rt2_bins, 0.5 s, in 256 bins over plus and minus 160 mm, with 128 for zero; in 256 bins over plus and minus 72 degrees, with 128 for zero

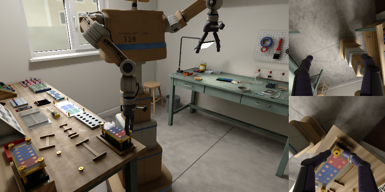R 440 -196 895, 0 -1 -100, 81 -59 1, 30, tips 0 -23 146, 0 23 147. L 362 305 1242, 0 0 -100, 0 -100 0, 126, tips 0 75 146, 0 -74 147. Base. Camera 1157 -440 1371, -85 38 -36, 41 91 0

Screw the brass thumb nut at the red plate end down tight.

0 128 128 127 129 128 129 212 128 132 128 128 124 128 128 128 128 128 128 128 0 128 128 128 128 128 128 128 128 128
